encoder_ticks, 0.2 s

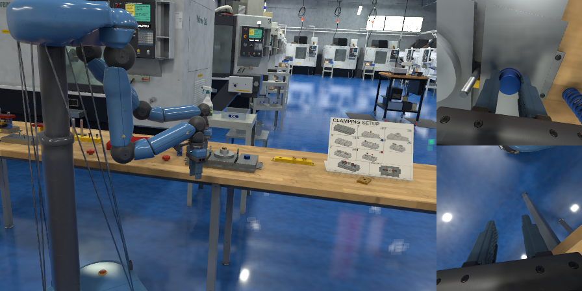R joints 10 -5 119 0 -114 -10, 386 -272 59, 0 0 -100, 0 100 0, 38. L joints -17 35 62 0 -97 62, 612 54 51, -1 0 -100, -71 71 0, 30. Torso joints 746. Base. Camera -357 -1526 600, 54 80 -27, 83 -55 5
2167,1993,3404,2047,749,1931,38,1856,2445,2751,2050,944,2753,30,746,0,0,2048

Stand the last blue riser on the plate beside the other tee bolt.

2167,1994,3403,2047,749,1931,38,1856,2446,2748,2049,947,2753,44,746,0,0,2048
